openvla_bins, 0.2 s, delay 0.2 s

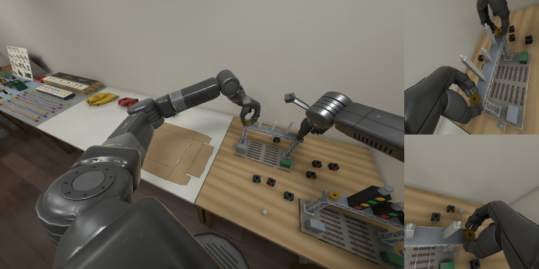R 400 -2 556, 2 63 77, 77 -50 39, 23, tips 11 25 125, 24 63 126, 7 64 124, -10 41 60, -22 40 55. L 208 -59 622, 9 73 68, -94 29 -18, 22, tips 19 -27 124, 24 -63 125, 6 -64 125, -10 -43 56, -22 -42 51. Base. Head 40 43. Camera 588, -4 -69 -73

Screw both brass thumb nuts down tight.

128 128 129 125 87 85 72 128 127 128 128 128 128 128 128 128 128 128 128 128 128 128 128 128 128 126 87 85 62 128 128 128 128 128 128 128 128 128 128 128 128 128 128 128 128 128 128 128 128
